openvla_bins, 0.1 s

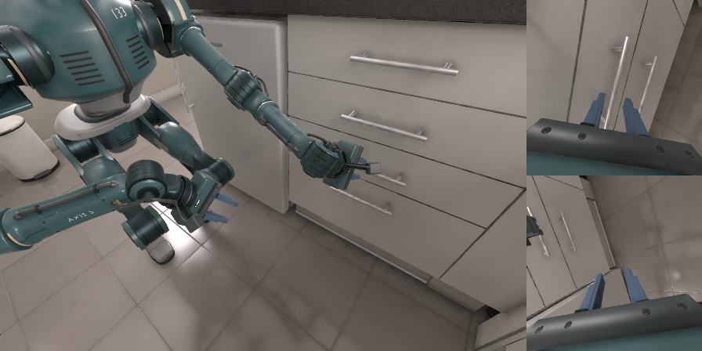R -87 85 573, 58 36 73, -53 85 0, 36. L 257 -19 640, 68 6 73, -31 93 21, 33. Camera 976, -8 -73 -67

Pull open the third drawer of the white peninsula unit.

137 131 121 135 138 121 84 133 128 136 128 128 128 77
